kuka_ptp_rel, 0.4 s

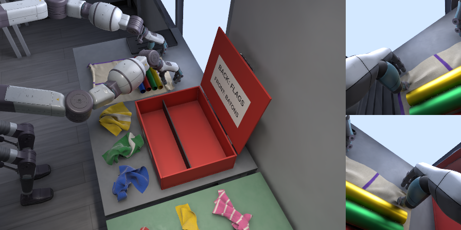R joints 99 17 -71 56 42 -59 43, 1017 -61 26, 2 0 -100, 100 1 2, 38, tips 21 29 153, 30 87 154, 6 87 154. L joints 108 28 -91 58 59 -49 43, 1017 189 25, 1 1 -100, -100 0 -1, 37, tips 21 -29 153, 30 -87 155, 6 -87 155. Torso joints 404. Base. Camera 635 -1239 1254, 20 59 -78, 95 -32 0

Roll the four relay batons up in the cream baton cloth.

R: PTP_REL {A1 -0.38, A2 -0.08, A3 -0.01, A4 -0.22, A5 -0.28, A6 0.39, A7 0.06}
R: GRIP(38.4)
L: PTP_REL {A1 -0.49, A2 0.13, A3 0.05, A4 0.10, A5 -0.71, A6 0.76, A7 0.52}
L: GRIP(37.5)
